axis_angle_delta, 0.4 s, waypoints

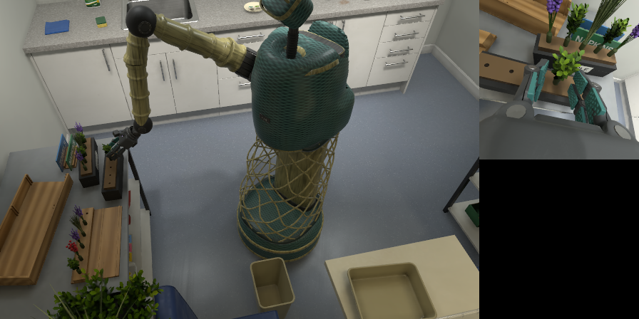R 699 -531 140, 61 -46 -64, -60 -80 0, 48. Base. Camera 1157 790 1463, -47 -47 -74, -69 72 -2

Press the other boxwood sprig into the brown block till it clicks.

position: -1.7 2.3 -0.1
base: 0.0 0.0 0.0
